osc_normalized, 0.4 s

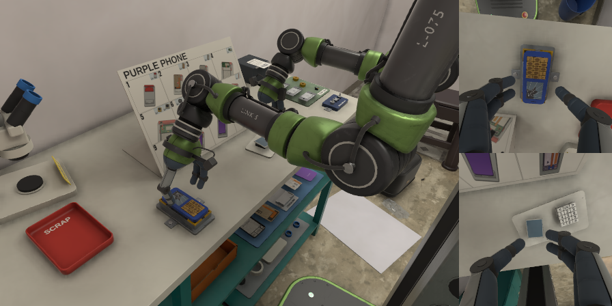R 435 -146 83, 0 0 -100, -19 -98 0, 33, tips 0 -26 145, 12 24 147, -12 24 147. L 457 216 77, 0 0 -100, 11 99 0, 64, tips 0 41 145, 12 -40 146, -12 -40 146. Base. Camera 83 646 612, 41 -69 -60, -84 -55 5

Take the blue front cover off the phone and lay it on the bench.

[-0.001, -0.002, 0.000, 0.000, 0.000, 0.000, 0.47, 0.000, 0.000, 0.000, 0.000, 0.000, 0.000, 0.000, 0.000, 0.000, 0.002, -0.002, -0.162, 0.000, 0.000, 0.000, 0.00, 0.000, 0.000, 0.000, 0.000, 0.000, 0.000, 0.000, 0.000, 0.000, 0.000, 0.000, 0.000]
